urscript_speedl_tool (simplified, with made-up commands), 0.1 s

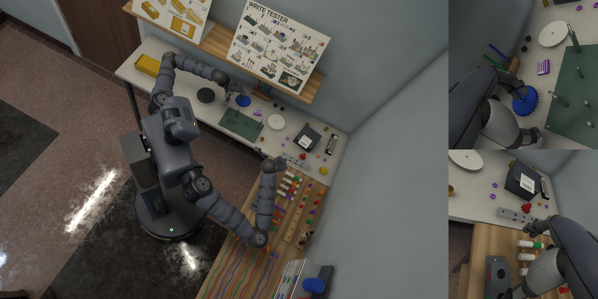R 418 1361 535, 0 100 0, 81 0 58, 96, tips 15 -12 123, 23 106 124, 6 106 125, -10 40 66, -21 39 60. L 219 1362 951, 0 100 0, -96 0 -27, 52, tips 15 -14 124, 24 -80 126, 6 -80 125, -10 -40 66, -21 -39 60. Base. Camera 2324, 11 90 41, 99 -12 0

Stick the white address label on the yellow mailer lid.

right: speedl(in_tool([0.004, 0.073, 0.023, -0.35, 0.13, -0.09]), a=5)
right: rq_move(32)
right: set_thumb([0.000, 0.080, 0.000])
right: set_index([0.000, -0.100, 0.000])
right: set_middle([0.000, -0.080, 0.000])
right: set_ring([0.000, 0.000, 0.000])
right: set_little([0.000, 0.000, 0.000])
left: speedl(in_tool([0.000, 0.000, 0.000, 0.00, 0.00, 0.00]), a=5)
left: rq_move(118)
left: set_thumb([0.000, 0.000, 0.000])
left: set_index([0.000, 0.000, 0.000])
left: set_middle([0.000, 0.000, 0.000])
left: set_ring([0.000, 0.000, 0.000])
left: set_little([0.000, 0.000, 0.000])
set_base([0.000, 0.000, 0.00])
